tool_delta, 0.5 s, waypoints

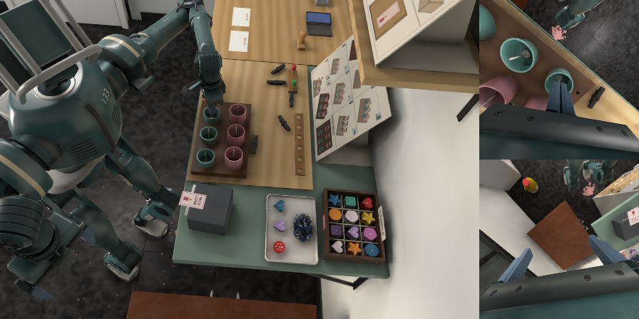R -299 714 208, 0 100 0, 48 0 88, 110. L -56 954 807, 1 100 0, -36 0 93, 1. Base. Camera 1031, 3 84 54, 100 -4 0

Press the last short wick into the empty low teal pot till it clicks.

L500500512500500500499 B500500500
